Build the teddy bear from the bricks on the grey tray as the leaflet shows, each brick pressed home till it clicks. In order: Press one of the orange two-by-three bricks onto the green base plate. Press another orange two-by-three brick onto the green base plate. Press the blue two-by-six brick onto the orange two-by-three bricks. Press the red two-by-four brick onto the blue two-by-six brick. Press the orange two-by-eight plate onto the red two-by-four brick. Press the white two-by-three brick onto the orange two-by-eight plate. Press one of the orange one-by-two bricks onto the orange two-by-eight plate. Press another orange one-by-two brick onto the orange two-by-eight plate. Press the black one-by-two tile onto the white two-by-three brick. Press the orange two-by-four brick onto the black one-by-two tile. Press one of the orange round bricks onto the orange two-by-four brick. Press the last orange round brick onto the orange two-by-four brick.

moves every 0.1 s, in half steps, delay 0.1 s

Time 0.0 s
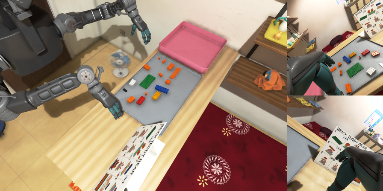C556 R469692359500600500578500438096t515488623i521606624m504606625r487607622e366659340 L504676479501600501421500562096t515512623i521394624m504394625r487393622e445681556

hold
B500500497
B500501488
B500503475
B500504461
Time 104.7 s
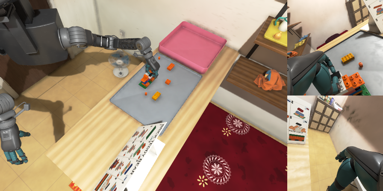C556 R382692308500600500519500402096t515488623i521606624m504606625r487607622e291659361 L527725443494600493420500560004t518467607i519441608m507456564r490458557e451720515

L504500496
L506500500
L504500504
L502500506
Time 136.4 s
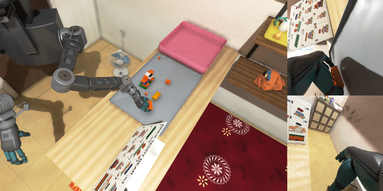C556 R381692308500600500519500402096t515488623i521606624m504606625r487607622e291659361 L523741393582557508491500600039t515490624i516418625m506455563r490457556e410671385

L502516502496498504500
L500518502e510502500
L498514500
L500508498
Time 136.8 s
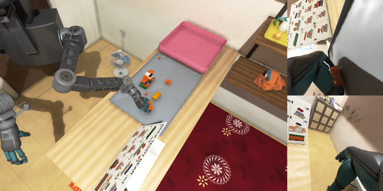C556 R382692308500600500519500402096t515488623i521606624m504606625r487607622e291659361 L524744393581558507490501599039t516490624i516418625m506455563r490457556e411672385

L500506498
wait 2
Lt502485499i501514498
Lt500499500i500501500
Lt500502500i500498500
Lt500504500i500496500
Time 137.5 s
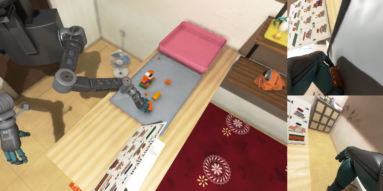C556 R382692308500600500519500402096t515488623i521606624m504606625r487607622e291659361 L523745393581558508490502599040t515492624i515418625m506455563r490457556e411672385

Lt500508500i500491500m500501502r500501502
Lt501510500i500489500m500501506r500502506
Lt501506500i500492500m500501508r500503506
Lt500501500i500497500m500501507r500502507
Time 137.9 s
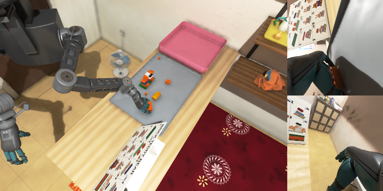C556 R382692308500600500519500402096t515488623i521606624m504606625r487607622e291659361 L523745393581558507490502599052t515500624i515409626m506456565r490458558e412673385

Lm500500505r500501505
Lm500499503
Lm500499502
Lr500500501
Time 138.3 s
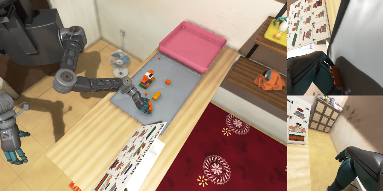C556 R382692308500600500519500402096t515488623i521606624m504606625r487607622e291659361 L523745393581558507490502599055t515501624i515406626m506457573r490460565e412673385

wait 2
L496498500
L492494500
L486490498
L480486498
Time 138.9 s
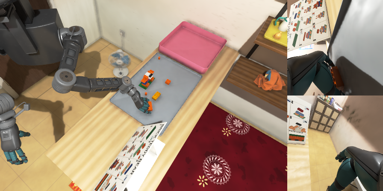C556 R382692308500600500519500402096t515488623i521606624m504606625r487607622e291659361 L522744393581558507490502599055t515501624i515406626m506456574r490460566e411672385

L472480497e470476499
L466476497e464470501
L476482497
L490492498
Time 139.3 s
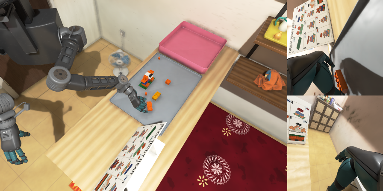C556 R382691308500600500519500402096t515488623i521606624m504606625r487607622e291659361 L517740393581558507490502599055t515501624i515406626m506456574r490460566e406668385

hold
hold
hold
Lm500500501
Lt500502500i502497500m499500510
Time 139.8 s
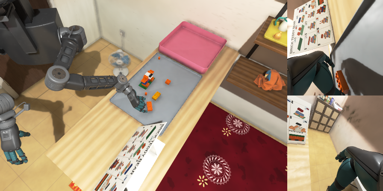C556 R381692308500600500519500402096t515488623i521606624m504606625r487607622e291659361 L516740392581558507490502599055t515501624i515406626m506456574r490460566e404667385

Lt500506500i505493500m498489532
Lt500509499i506491499m499460547
Lt501509499i506492499m500447539
Lm502454518
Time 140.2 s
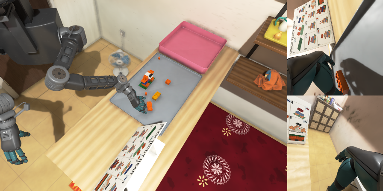C556 R381692308500600500519500402096t515488623i521606624m504606625r487607622e291659361 L516740392581558507490502599078t515508624i521398625m504434617r490460566e404667385

Lm502471503
hold
hold
L504488500492486506500t500490501i501514501m500511499e512460502
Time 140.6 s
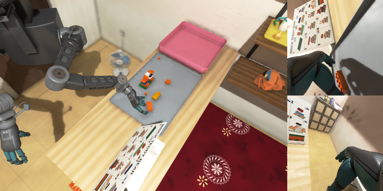C556 R382692308500600500519500402096t515488623i521606624m504606625r487607622e291659361 L516740392581558507490502599096t515512623i523394624m506395626r490460566e404667385

L510478500484470512500t500488501i501515501m500511499e524418505
L516472498474456521500t499485501i500513500m500511500e540384513
L516478498471448525500t499487500i500511500m500513500e553378525
L516484498469444527500t500487500i500511500m500512500e559382533
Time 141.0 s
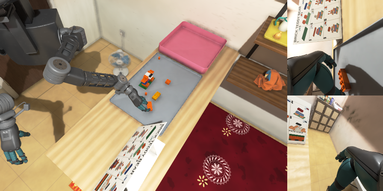C556 R382691308500600500519500402096t515488623i521606624m504606625r487607622e291659361 L518736393572567516468512594075t515498624i524410625m506407625r490460566e408654386

L514488500469442527500t500494500i500505500m500511500e557400539
L516486500467442527500t500495500i500504500m500505500e553418539
L516488500467442529500t500497500m500501500e543440535
L516490502469444529500t501487499i499507499m500504499r500500498e533456529
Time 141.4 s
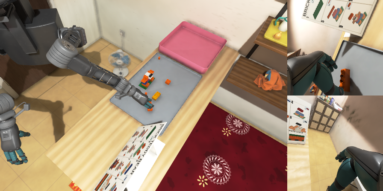C556 R381692308500600500519500402096t515488623i521606624m504606625r487607622e291659361 L520735393549584524431521569055t515489624i524419625m506419625r490460566e420634393

L516490504469444527500t500497500i500502500m500502500r499500500e527470523
L516490504469442527500t500501500i500499500m500500501r500500501e524476519
L518490504469442527500m500498501r500500501e524484513
L518496504469442527500t500503500m500499500
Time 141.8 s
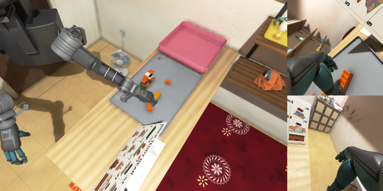C556 R381692308500600500519500402096t515488623i521606624m504606625r487607622e291659361 L522733393523596518407516532049t515484624i524421625m506420625r490460566e426627398

L518502506469444525500
L514512504474454521500
L510518504480466514500
L504516502490482508500
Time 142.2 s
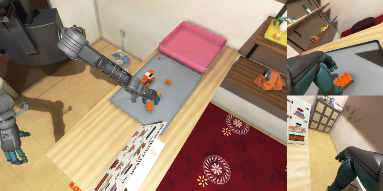C556 R382692308500600500519500402096t515488623i521606624m504606625r487607622e291659361 L525734394503600503400503495052t515486624i524420625m506420625r490460566e432626400

hold
hold
hold
L496510500
L494520498
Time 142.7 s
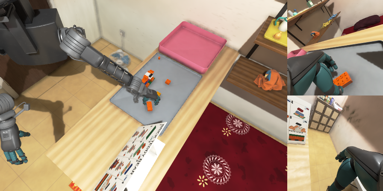C556 R381692308500600500519500402096t515488623i521606624m504606625r487607622e291659361 L525736394500600500400500490052t515486624i524420625m506420625r490460566e434627400

L496526498
L500524500
L500520500
L500518500
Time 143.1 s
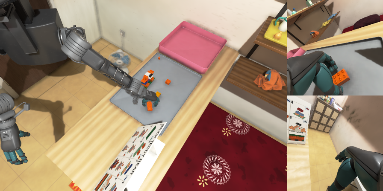C556 R381692308500600500519500402096t515488623i521606624m504606625r487607622e291659361 L524741393500600500400500490052t515486624i524420625m506420625r490460566e435629399

hold
hold
hold
Lt500494500i500506500m500506500
Lt500488500i500512500m500512500
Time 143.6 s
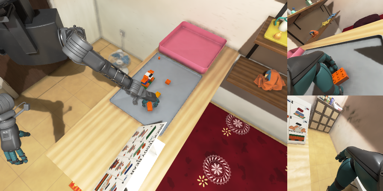C556 R382692308500600500519500402096t515488623i521606624m504606625r487607622e291659361 L524742393500600500400500490051t515486624i524420625m506420625r490460566e436631399

Lt500488500i500512500m500512500
Lt500489500i500512500m500512500
Lt500492500i500505500m500505500
Lt500494498i499503499m500503498
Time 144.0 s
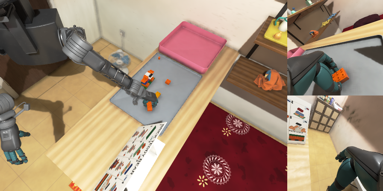C556 R382692308500600500519500402096t515488623i521606624m504606625r487607622e291659361 L524742393500600500400500490029t515476625i524433626m506432626r490460566e436631399

Lt502477492i498510496m499510495r500500497
Lt504463484i498518494m499517492
Lt505460482i498520493m499519492r500500497
Lt505460482i497522492m499521491r500500497
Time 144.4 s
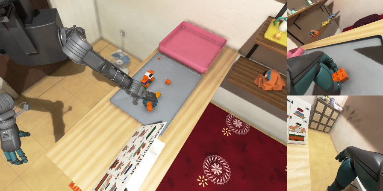C556 R381692308500600500519500402096t515488623i521606624m504606625r487607622e291659361 L524742393500600500400500490026t515473624i524433625m506433625r490460563e436631399

hold
Lr500500497
Lt504461482r500499497
Lt504462483i499521493m501519492
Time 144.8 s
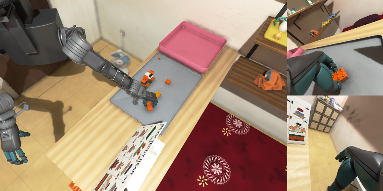C556 R381692308500600500519500402096t515488623i521606624m504606625r487607622e291659361 L524742393500600500400500490025t515473624i522433625m505434625r490460560e436631399

L500488500t504464484m501518492r500499497
L500468500
L500440502t503465486i497519494m498518493r500499498
L500418506t503466486i497518494m498517493
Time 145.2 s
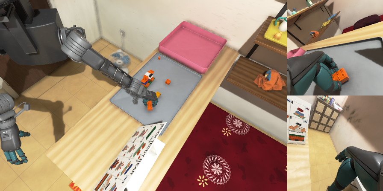C556 R381692308500600500519500402096t515488623i521606624m504606625r487607622e291659361 L524739393500600500400500490025t515474624i524434625m507433625r490458557e435629399

L501404524500504500500t503467487i497517494r500499499
L499406550500516500500t503468487m500516493
L498422580502528500500t503469488
L496444602502538500500i498517495r500499500
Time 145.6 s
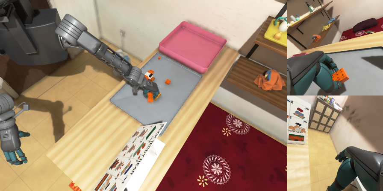C556 R381692308500600500519500402096t515488623i521606624m504606625r487607622e291659361 L524720400501600500400501497026t515474624i523433625m507433625r490457556e432615409

L495462612502546500500
L493476614500550502500e563436699
L494486594500542502500e544464665
L496494568500532500500e525484607
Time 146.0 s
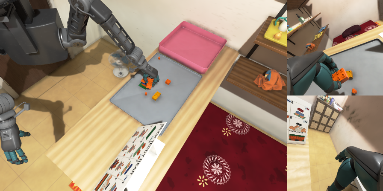C556 R382692308500600500519500402096t515488623i521606624m504606625r487607622e291659361 L523713420501600500403501526026t515474624i524433625m507433625r490456556e442598441

L495498548500522500500t503470489i498516495m498515494e509492558
L497500532502514500500t503471489e498498512
L499498524502510502500e494498494
L499498524500510502500e498498502
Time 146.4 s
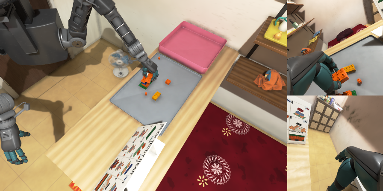C556 R381692308500600500519500402096t515488623i521606624m504606625r487607622e291659361 L522713430501600500408501540026t515474624i524433625m506433625r490456556e444596454

L499498526500510500500e500498512
L499498526500510500500t504470489e502498512
L499500526502510500500e500500506
L497502536500514500500e502502494
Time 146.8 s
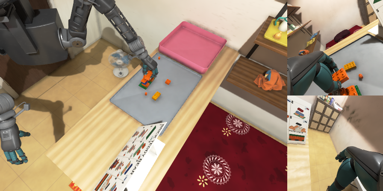C556 R382692308500600500519500402096t515488623i521606624m504606625r487607622e291659361 L522713434500600500411500546026t515474624i524433625m506433625r490456556e444595455

L495506554500518500500e505506478
L495512554500516500500e511512466
L497520538500510500500e519518462
L498520518e517516472
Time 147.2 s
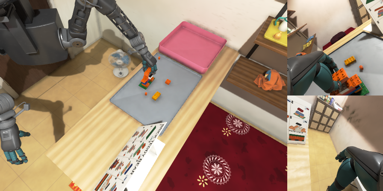C556 R382692308500600500519500402096t515488623i521606624m504606625r487607622e291659361 L521714444501600500416501555026t515474624i524433625m506433625r490456556e445596452

L500510508502502500500
hold
hold
hold
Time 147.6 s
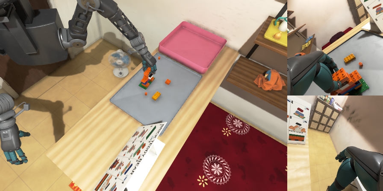C556 R381692308500600500519500402096t515488623i521606624m504606625r487607622e291659361 L521716445501600500417500556026t515474624i524433625m506433625r490456556e447598448

L498508500496500500500e508504498
L496514502494502500500e516510494
L496516504e516512486
L500510502498500500500e510512480
L500510500e507512476
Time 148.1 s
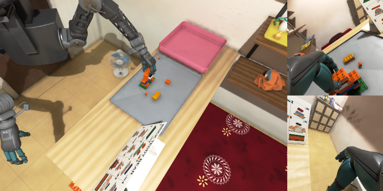C556 R382692308500600500519500402096t515488623i521606624m504606625r487607622e291659361 L520718446501600498418502557026t515474624i524433626m506433625r490456556e449600447

L498508498e505510476
Le504506484
hold
hold
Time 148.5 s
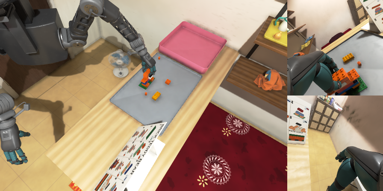C556 R382692308500600500519500402096t515488623i521606624m504606625r487607622e291659361 L520720446501600497417502556026t515474624i524433625m506433625r490456556e451602442

L504500502e502506492
L508500504e504510484
L504500504e503512478
L498500504e499510476
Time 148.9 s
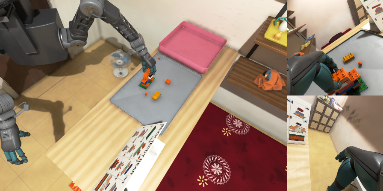C556 R381692308500600500519500402096t515488623i521606624m504606625r487607622e291659361 L521720446501600498417502556026t515474624i524433626m506433625r490456556e451603441

L496500500e497510474
L496500498e497510474
L498500496e497512474
L502500496e499512476
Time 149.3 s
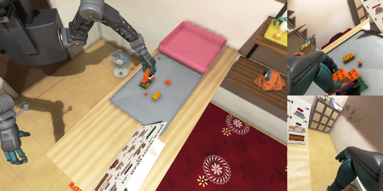C556 R381692308500600500519500402096t515488623i521606624m504606625r487607622e291659361 L520720446501600497417502556026t515474624i524433626m506433625r490456556e451604436

Le502510484
L504500498
L502502502t502470489i498517494
hold
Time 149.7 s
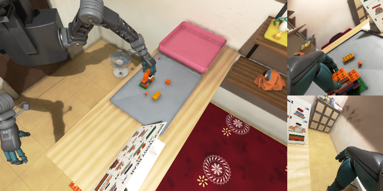C556 R382692308500600500519500402096t515488623i521606624m504606625r487607622e291659361 L521720446501600497417502556026t515474624i524433625m506433625r490456556e450606432

L498500504
hold
L500500500
hold
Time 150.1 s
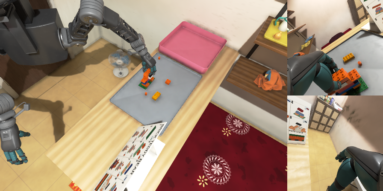C556 R382692308500600500519500402096t515488623i521606624m504606625r487607622e291659361 L521720446501600498417502556026t515474624i524434625m506433625r490456556e451606432

hold
L498508500500502502500
L496514502
L496514502
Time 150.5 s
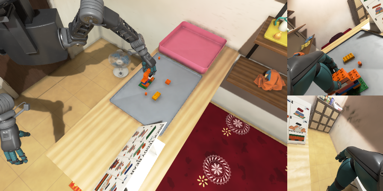C556 R381692308500600500519500402096t515488623i521606624m504606625r487607622e291659361 L521720446500600497417502556026t515474624i524434625m506433625r490456556e451606432

Lt503467487i497517494m500515494
L498508500t504465487i497518494m500516494
L500502500500500500500t504464485m500517493
L500502500i497519493
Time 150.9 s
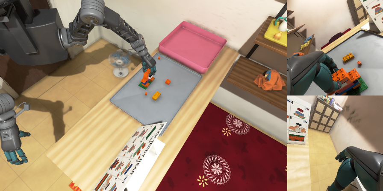C556 R382692308500600500519500402096t515488623i521606624m504606625r487607622e291659361 L521720446500600497418502557026t515474624i524434625m507434625r490456556e451607432

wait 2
Lt502481495i499510497m499509497
Lt501500500i501500500m500501500
Lt500502500i501498500m500498500
L500502500t500503500i500496500m500496500
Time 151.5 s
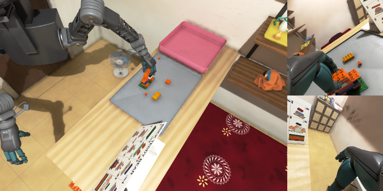C556 R382692308500600500519500402096t515488623i521606624m504606625r487607622e291659361 L521720446500600497418502557027t515475624i523434625m507433625r490456556e451607432

Lt500507500i500491500m500491500r500501502
Lt500507500m500492500r500501505
Lt500504500i500496500m499495500r500501505
Lm499499500r500501505
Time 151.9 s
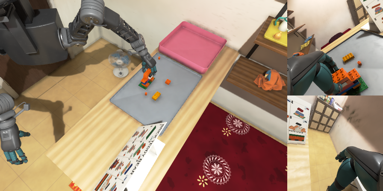C556 R381692308500600500519500402096t515488623i521606624m504606625r487607622e291659361 L521720446500600497418502557042t515482624i523425625m507425625r490457558e451607432

Lt500499500r500501505
Lr500502504
Lt500499500r500501503
hold
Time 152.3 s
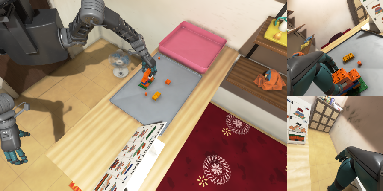C556 R381692308500600500519500402096t515488623i521606624m504606625r487607622e291659361 L521720446500600497418502557043t515482624i523425625m506424625r490459564e451607432

L500492500
L500476500
L500462500e472482503
L500458500e468482503
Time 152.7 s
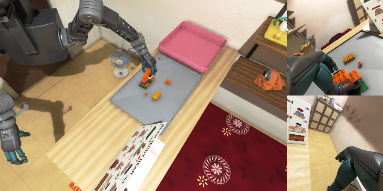C556 R382692308500600500519500402096t515488623i521606624m504606625r487607622e291659361 L521717446500600497418502557043t515482624i523425625m506424625r490459566e450606432

L500466500e474486501
L500482500
hold
hold
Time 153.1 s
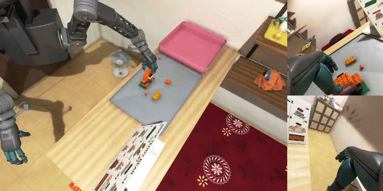C556 R381692308500600500519500402096t515488623i521606624m504606625r487607622e291659361 L521712446500600497418502557043t515482624i523425625m506424625r490459566e445603432

L500502500t500495500i500504500m500505500
L498504500502500500500
L498506500i500504500m500505500
L498506500t500496500i500504500m500505500
L498506500t500496500i500504500m500505500
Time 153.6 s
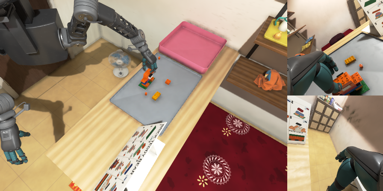C556 R382692308500600500519500402096t515488623i521606624m504606625r487607622e291659361 L521712446500600498418501557034t515478624i523429625m506429625r490459566e445603432

L498504500502500500500t500496500i500504500m500505500
L498504500t500496500i500504500m500505500
L498504500t500496500i500504500m500505500
L498506502t500496500i500504500m500505500
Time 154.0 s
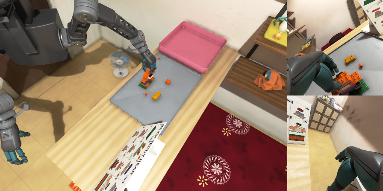C556 R382692308500600500519500402096t515488623i521606624m504606625r487607622e291659361 L520713446500600499418501557024t515473624i523434625m506435625r490459566e445604431

L498504502502500500500t500496500i500504500m500505500
L498504502t500496500i500505500m500505500
L498504500t500496500i500505500
L498510500t499496500i500505500
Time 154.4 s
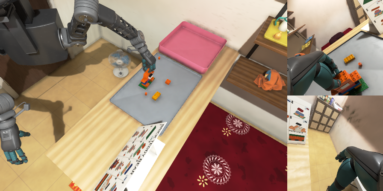C556 R382692308500600500519500402096t515488623i521606624m504606625r487607622e291659361 L520714446500600500418500557014t516469624i523439625m506442625r490459566e446604431

L500514500t499495500
L498520502500500502500t500493498i500503499m500504499
L494522502502500502500t500498500i500501500m500501500
L488528504m500499500
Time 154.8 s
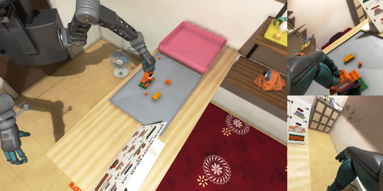C556 R382692308500600500519500402096t515488623i521606624m504606625r487607622e291659361 L520716446500600500418501557004t515463624i523445625m506444625r490459566e447605431

L484536508504500504500i500497501m500499501e518508504
L480540510i501498501m500498501
L478544511504500506500m500498501
L476544511i501496502m501496502
